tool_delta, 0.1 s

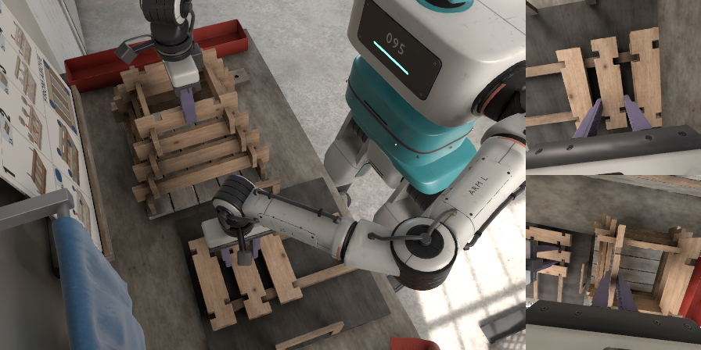R -151 673 590, 0 100 0, -37 0 93, 15. L -43 874 354, 0 100 0, -94 0 -33, 49. Base. Camera 1709, 1 84 54, 100 -1 0

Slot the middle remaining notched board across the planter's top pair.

R500500502500500500519 L500500500500500500490 B500500500
